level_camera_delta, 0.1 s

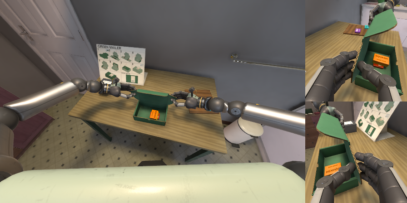R 132 506 395, -81 36 46, 49 -1 87, 1, tips 0 -10 145, 23 6 146, 0 8 147, -23 13 147. L -126 509 450, 92 36 12, 11 4 -99, 1, tips 0 11 145, 23 -5 147, 0 -8 147, -23 -11 147. Base. Camera 1460, 0 80 59, 100 0 0

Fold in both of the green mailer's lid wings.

R500500499501502500499t500508496i500496498m500493497r500495498 L501500500500498500499t500491495i500505497m500504497r500504498 B500500500
